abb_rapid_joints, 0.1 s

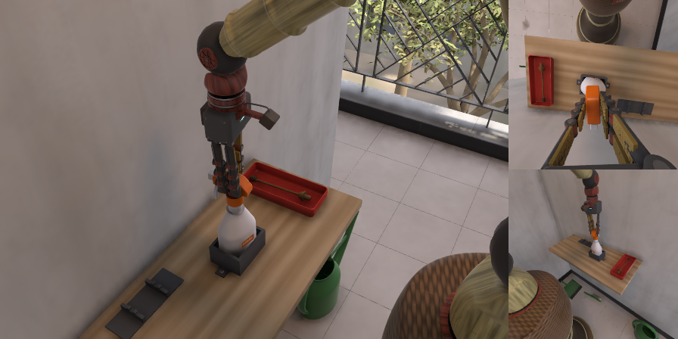R joints 22 2 30 96 0 52 -10, 511 -192 1080, -1 0 -100, 21 98 0, 26. Torso joints 261. Base. Camera 316 489 1715, 17 -74 -65, -98 -20 -2
MoveAbsJ [21.8,2.5,29.9,95.8,-0.3,51.8,-9.6], vmax, fine, tool0;
g_MoveTo 25.9;
Set_torso [261.5];
Set_base [0.0,0.0,0.0];

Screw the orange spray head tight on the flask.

MoveAbsJ [21.8,2.3,30.0,96.0,-0.3,51.4,19.3], vmax, fine, tool0;
g_MoveTo 21.4;
Set_base [-0.1,-0.1,0.0];
